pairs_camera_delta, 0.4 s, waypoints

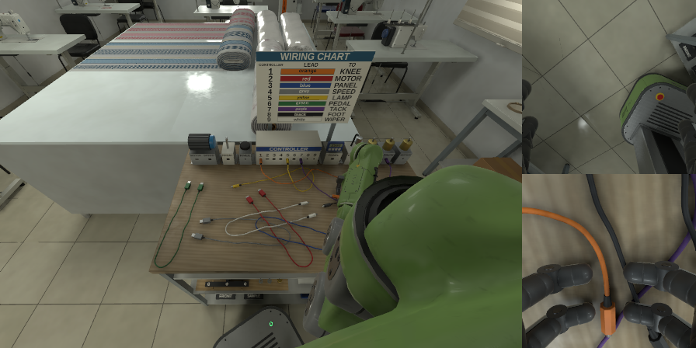R 339 103 845, 0 64 76, -19 75 -63, 22, tips 18 -19 130, 18 19 131, -18 19 130, -18 -20 130. L -566 515 462, 0 65 76, 61 -60 51, 126, tips 18 74 147, 18 -74 147, -18 -74 147, -18 74 147. Base. Head -30 50. Camera 712, 0 -65 -76

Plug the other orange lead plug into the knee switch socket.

R: position x=+0 y=-1 z=-1 grip=+1 thumb thumb_x=+0 thumb_y=-1 thumb_z=+0 index index_x=+0 index_y=+1 index_z=+0 middle middle_x=+0 middle_y=+1 middle_z=+1 ring ring_x=+0 ring_y=-1 ring_z=+0 | L: position x=+0 y=+0 z=+0 rotation rx=+0.0 ry=+0.0 rz=+0.0 | base forward=+0 left=+0 turn_left=+0.0
